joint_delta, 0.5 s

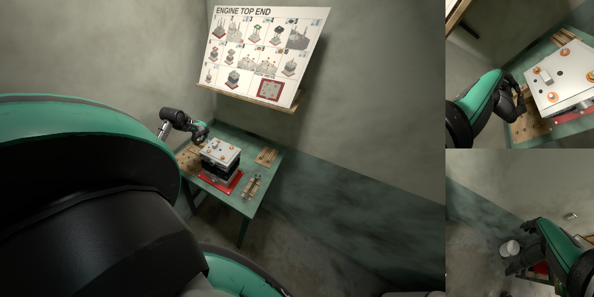R joints 18 73 28 112 78 -103 14, 378 -440 493, 0 0 -100, 100 0 0, 96, tips 15 -12 123, 21 106 124, 4 106 125, -13 107 122, -28 104 102. L joints -14 24 36 119 36 -79 -6, 363 468 177, 1 -1 -100, -98 -20 -1, 2, tips 18 -34 106, 19 -58 108, 6 -44 64, -10 -42 57, -22 -41 52. Torso joints 405. Base. Head 43 45. Camera 64 56 640, 51 48 -71, 68 -73 -1

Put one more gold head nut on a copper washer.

R500500500500500500500500 L604504352579354382684499t500497498i501504498m500500500r500500500l500500500
